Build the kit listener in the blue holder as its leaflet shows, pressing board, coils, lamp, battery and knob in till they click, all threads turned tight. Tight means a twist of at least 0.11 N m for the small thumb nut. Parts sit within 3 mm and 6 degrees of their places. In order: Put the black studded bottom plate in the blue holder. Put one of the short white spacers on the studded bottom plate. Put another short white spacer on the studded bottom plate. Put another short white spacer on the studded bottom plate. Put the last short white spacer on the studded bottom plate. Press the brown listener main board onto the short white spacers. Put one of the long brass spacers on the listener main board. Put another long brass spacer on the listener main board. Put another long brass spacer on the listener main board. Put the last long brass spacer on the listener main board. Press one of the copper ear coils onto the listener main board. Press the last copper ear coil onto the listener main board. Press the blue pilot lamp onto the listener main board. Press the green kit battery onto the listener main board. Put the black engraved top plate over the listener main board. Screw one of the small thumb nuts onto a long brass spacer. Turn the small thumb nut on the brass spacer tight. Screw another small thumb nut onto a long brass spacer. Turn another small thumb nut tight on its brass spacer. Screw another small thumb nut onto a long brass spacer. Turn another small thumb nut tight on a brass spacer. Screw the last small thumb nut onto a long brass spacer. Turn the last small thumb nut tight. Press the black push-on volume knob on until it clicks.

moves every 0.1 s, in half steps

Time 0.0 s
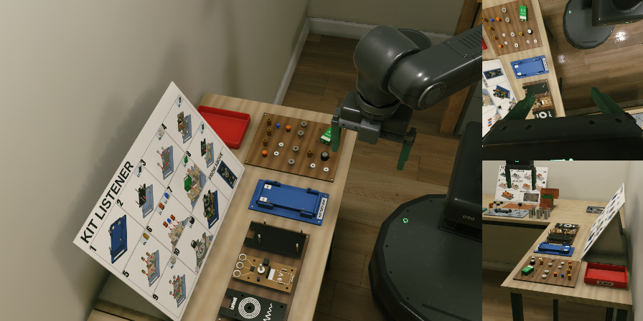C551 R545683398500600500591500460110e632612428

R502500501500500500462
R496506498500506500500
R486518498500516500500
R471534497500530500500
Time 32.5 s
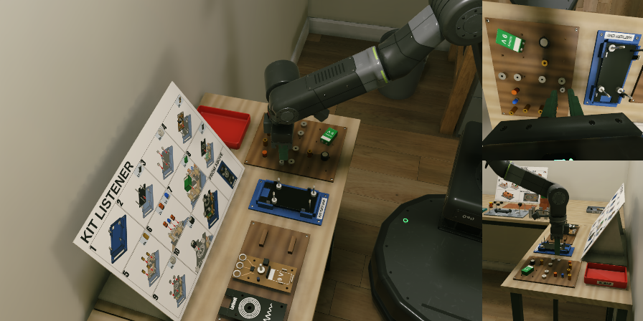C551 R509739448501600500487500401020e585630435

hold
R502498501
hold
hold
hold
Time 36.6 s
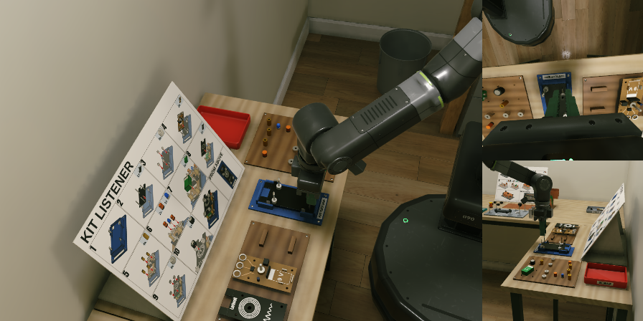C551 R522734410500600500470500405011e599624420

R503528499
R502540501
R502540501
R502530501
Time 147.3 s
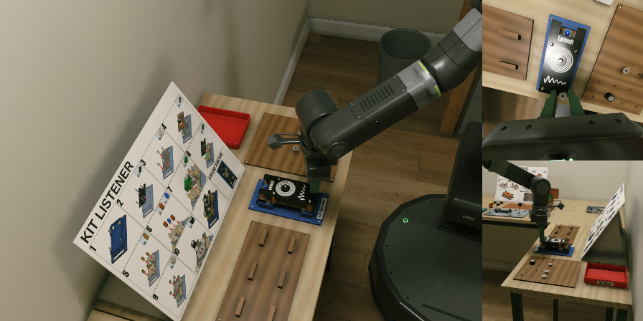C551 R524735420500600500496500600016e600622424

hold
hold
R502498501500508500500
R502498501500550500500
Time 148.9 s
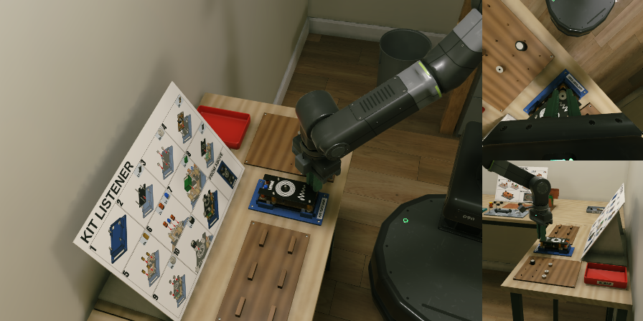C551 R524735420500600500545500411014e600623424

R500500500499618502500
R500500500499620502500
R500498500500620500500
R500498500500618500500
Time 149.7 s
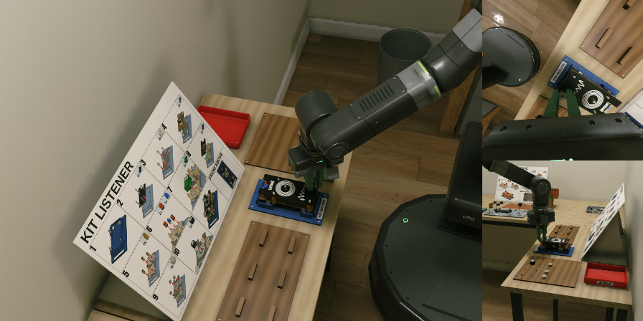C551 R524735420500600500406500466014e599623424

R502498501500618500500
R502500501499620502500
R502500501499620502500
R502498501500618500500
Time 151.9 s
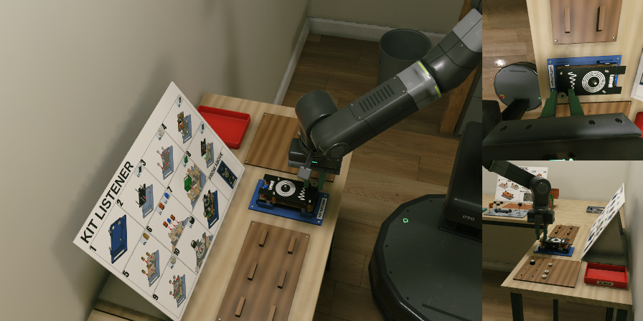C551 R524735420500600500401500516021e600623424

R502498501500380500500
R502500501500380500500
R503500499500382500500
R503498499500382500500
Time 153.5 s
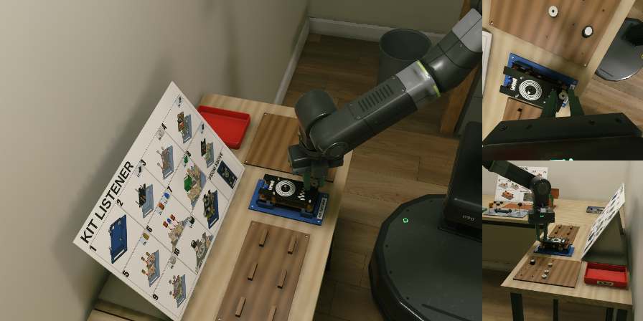C551 R524735420500600500598500518021e599623424

R502498501502380501500
R500498500502380501500
R501498498500382500500
R502498501500382500500
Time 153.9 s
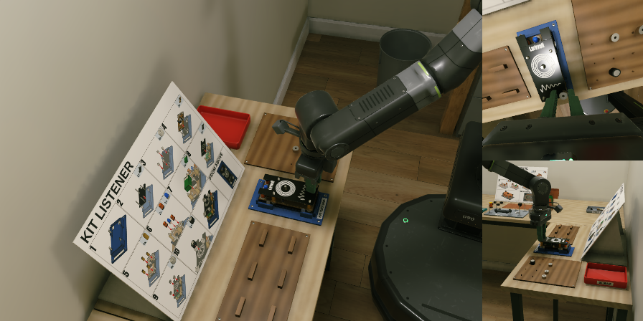C551 R524735420500600500537500593021e599623424

R502500501500408500479
R502500501500456500500
hold
hold
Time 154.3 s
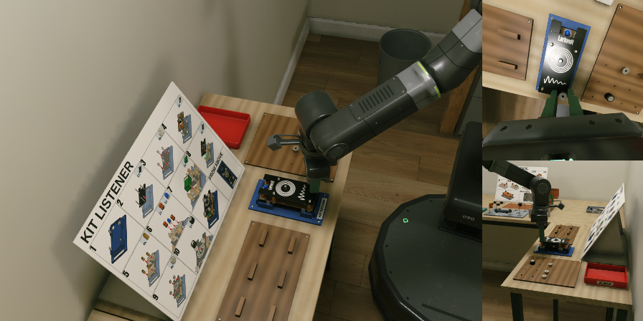C551 R524735420500600500496500600020e599623424

hold
R503498499
R503498499500526500500
R502498501500574500500
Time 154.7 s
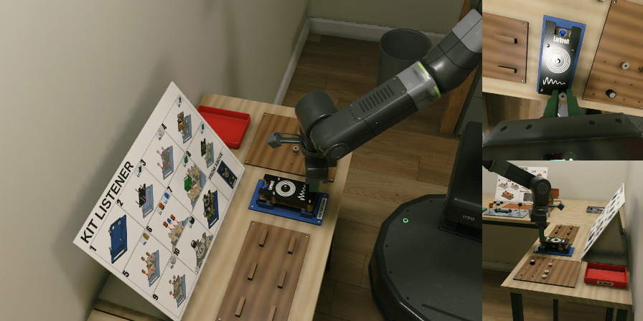C551 R524735420500600500511500599015e599623424

R502498501499608502500
R503498499499618502500
R503498499500618500500
R503498499500618500500
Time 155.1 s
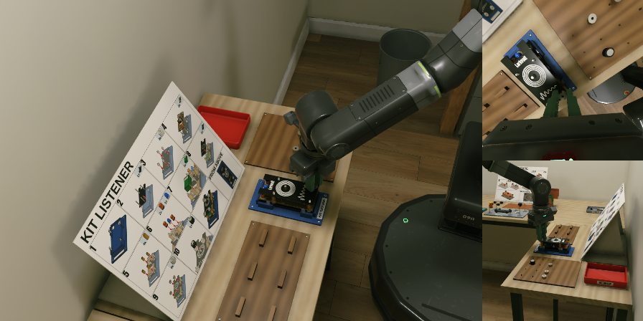C551 R524735421500600501584500554015e599623424

R503498499499618502500
R501498498499618502500
R501498498498620499500
R501498498498620499500
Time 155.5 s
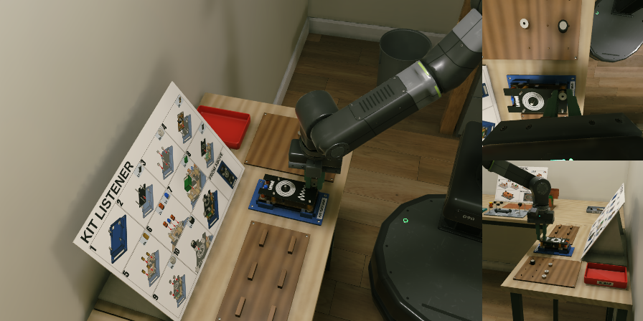C551 R524735421500600500595500468015e599623424

R500498500499618502500
R500498500499618502500
R500498500500620500500
R500498500500620500500
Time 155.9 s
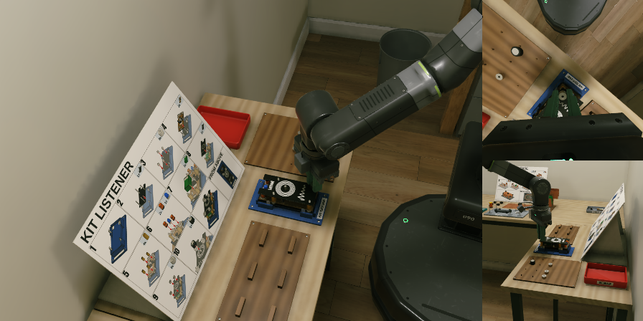C551 R525735420500600500534500406015e599623424

R500498500500618500500
R500498500499618502500
R500498500499618502500
R500498500500620500500
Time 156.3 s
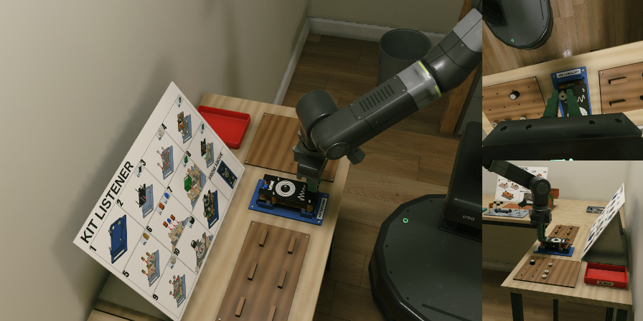C551 R524735420500600500458500409015e600623424

R500498500500620500500
R499498502502618501500
R501498503502618501500
R501498503502618501500
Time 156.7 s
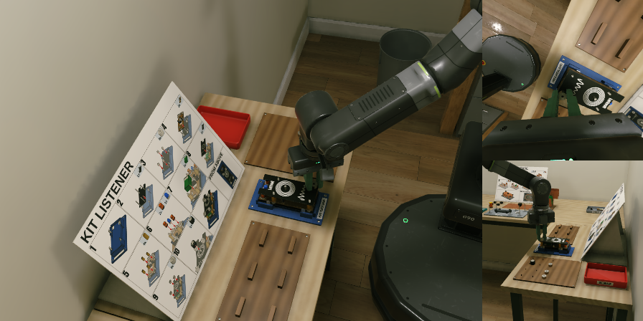C551 R524735420500600500403500476015e599623424

R502498501500620500500
R502498501500620500500
R502498501500618500500
R502498501502618501500
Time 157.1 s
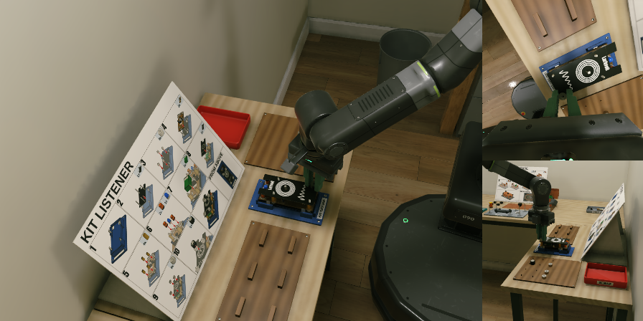C551 R524736420500600500428500570015e599623424

R502498501502592501500
R502498501500544500500
R502498501500512500500
hold
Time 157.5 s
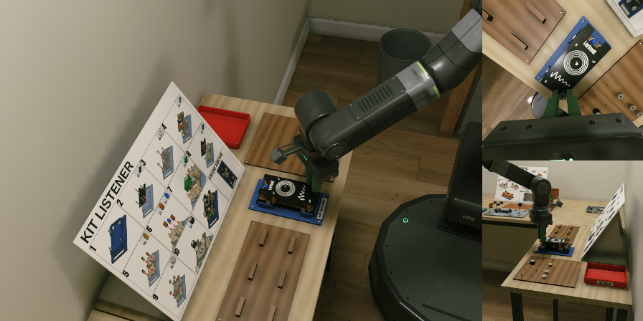C551 R524736420500600500453500588015e599623424

hold
R504498500499500502510
R504498500499500502507
R502498501
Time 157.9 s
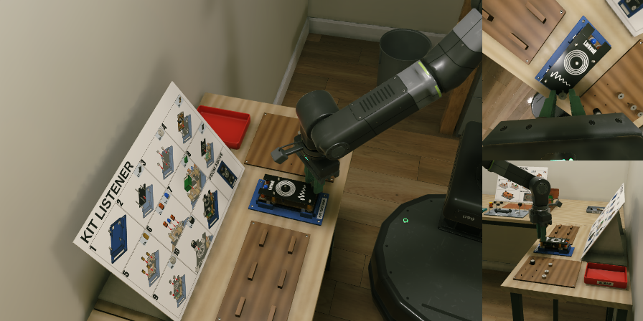C551 R524736420500600500454500589024e600622424

hold
R502498501500472500500
R503498499500426500500
R503498499500394500500
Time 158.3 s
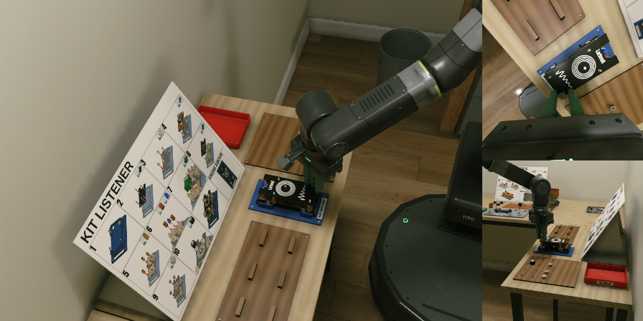C551 R524735420500600500425500566022e600622424

R502498501500382500500
R502500501500380500500
R502500501500382500500
R503498499500382500500
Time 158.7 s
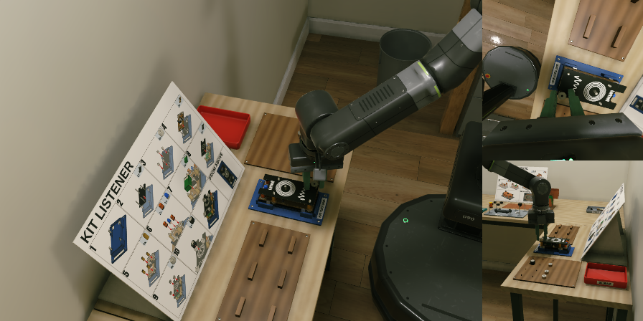C551 R524735420500600500402500483022e599623424

R502498501500380500500
R500498500500380500500
R502498501500382500500
R503500499500382500500
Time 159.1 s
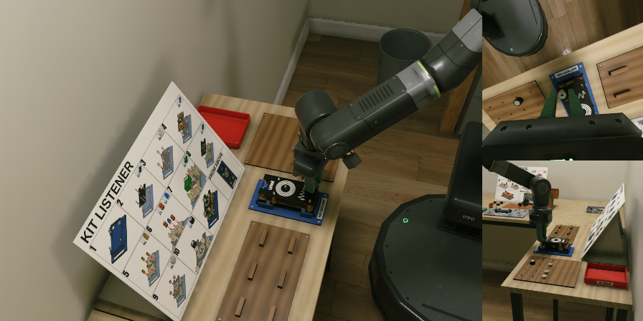C551 R524735420500600500443500418022e599623424

R503500499500382500500
R502498501500382500500
R502498501500382500500
R502498501500382500500
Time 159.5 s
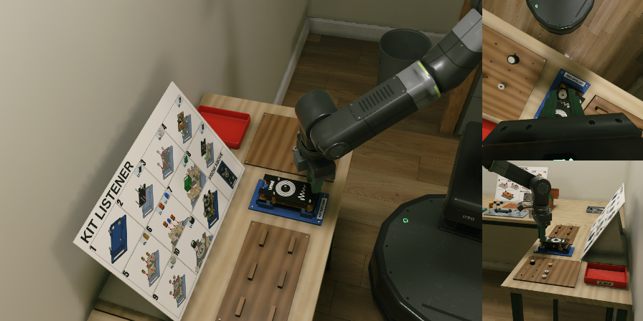C551 R524735420500600500539500408022e599623424

R503498499500380500500
R503498499499380502500
R502500501499382502500
R502500501500382500500
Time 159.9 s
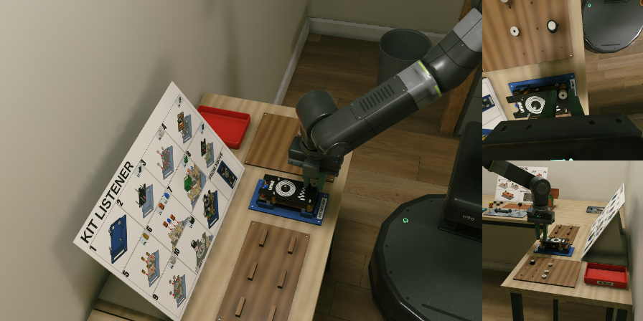C551 R524735420500600500596500473022e600622424

R502498501500382500500
R502498501500408500478
R502498501500456500500
hold
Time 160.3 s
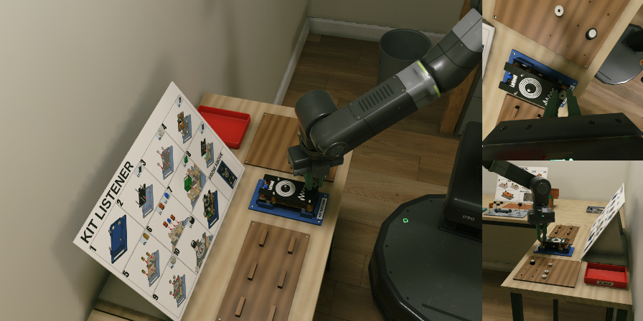C551 R524735420500600500597500526014e599623424

hold
hold
hold
R503498499502526501500
R503498499502572501500
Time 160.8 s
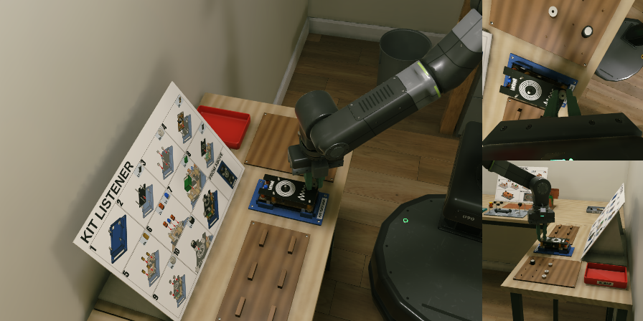C551 R524735420500600500598500518014e599623424

R502498501499604502500
R500498500499614502500
R500498500500614500500
R501498498500614500500
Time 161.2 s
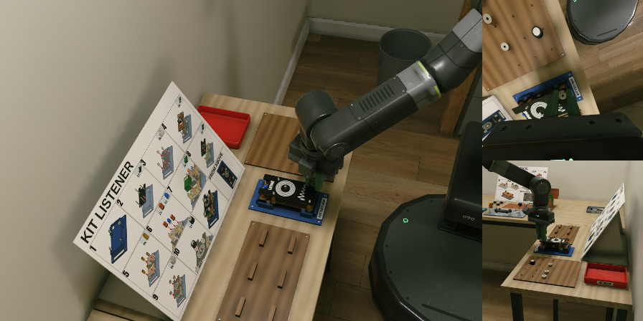C551 R524735420500600500574500432014e599623424

R500498500500616500500
R500498500499616502500
R500498500499616502500
R500498500500616500500
